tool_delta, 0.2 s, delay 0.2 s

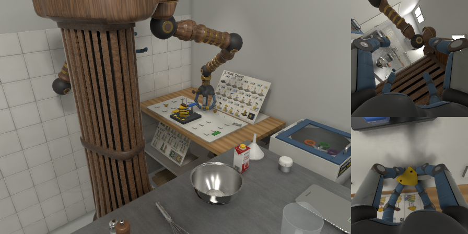R 207 823 1859, 0 100 0, 23 0 97, 51, tips 0 -34 179, 37 0 179, 0 36 179, -37 0 179. L -258 327 1670, 66 -30 -69, 3 -90 43, 138, tips 0 79 179, 78 0 179, 0 -79 179, -78 0 179. Base. Camera 1714, -1 44 90, 100 2 0

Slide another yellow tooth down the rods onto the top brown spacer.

R500499488500500500485t500502499i493500498m500494498r507500498 L500500500500500500501t500500500i500500500m500500500r500500500 B500500500
